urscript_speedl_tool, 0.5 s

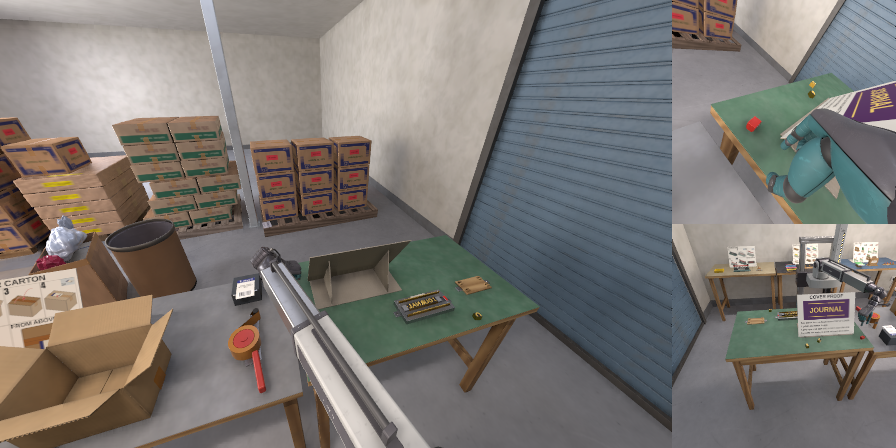R -200 716 738, -9 99 12, 80 0 60, 20, tips 15 21 122, 15 74 123, 6 37 87, -9 31 78, -18 32 70. Base. Camera 786, 0 51 86, 100 0 0

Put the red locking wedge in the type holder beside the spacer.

speedl(in_tool([0.115, 0.123, 0.060, -0.03, 0.20, 0.18]), a=5)
rq_move(202)
set_thumb([0.000, 0.000, 0.000])
set_index([0.000, 0.000, 0.000])
set_middle([0.000, 0.000, 0.000])
set_ring([0.000, 0.000, 0.000])
set_little([0.000, 0.000, 0.000])
set_base([0.000, 0.000, 0.000])
